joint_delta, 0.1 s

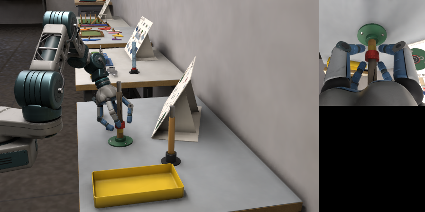R joints 35 -96 45 94 46 53 48, 500 110 82, 22 -50 -84, 88 -27 39, 57, tips 0 -38 157, 38 0 157, 0 38 157, -38 0 157. Torso joints 547. Base. Camera 107 -1155 642, 38 86 -35, 91 -40 1

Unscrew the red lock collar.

R446603566377549635589501t500499500i501500500m500501500r501500500 B500500500
